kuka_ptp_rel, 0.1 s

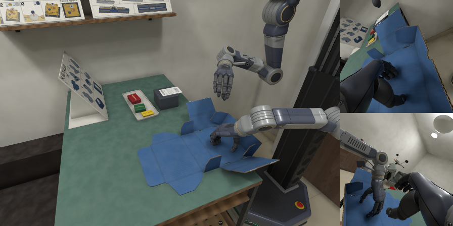R joints 6 -7 4 118 64 -73 -61, 407 -68 993, 34 47 -81, 47 66 58, 58, tips 16 11 125, 21 84 125, 4 84 125, -12 85 122, -28 87 109. L joints -2 14 -12 83 34 -76 -59, 444 28 817, 1 0 -100, -34 94 0, 54, tips 15 -12 124, 21 -82 125, 4 -81 125, -12 -82 122, -27 -84 109. Torso joints 644. Base. Camera 859 483 1387, -29 -77 -57, -93 37 -2

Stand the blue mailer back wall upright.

R: GRIP(59.4)
L: GRIP(39.5)
L: SET_thumb({thumb_x -0.9, thumb_y 4.5, thumb_z -0.6})
L: SET_index({index_x 0.0, index_y -1.6, index_z -0.2})
